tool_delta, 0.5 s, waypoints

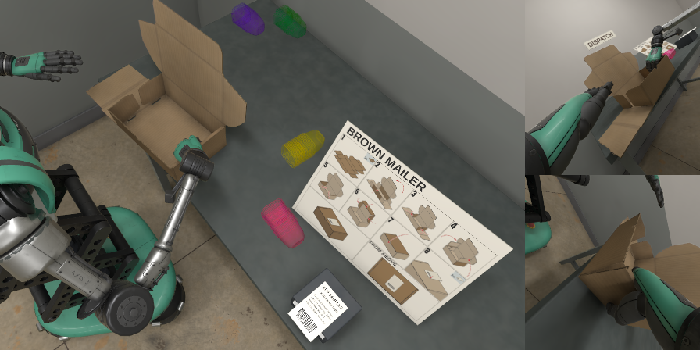R -165 948 568, 29 91 31, -73 0 68, 5, tips 12 39 122, 21 58 124, 4 59 125, -12 59 121, -27 58 109. L -572 884 793, 61 79 3, -79 61 -4, 28, tips 56 -104 74, 26 -140 101, 4 -153 102, -18 -145 98, -40 -123 85. Base. Camera 1794, 2 87 49, 100 -2 0

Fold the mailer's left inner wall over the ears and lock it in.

R507497517500501500496t504508498i500497499m501498499r500499500l501499500 L499498502500500500499t500500500i501498497m500500500r500500499l499500499 B500500500
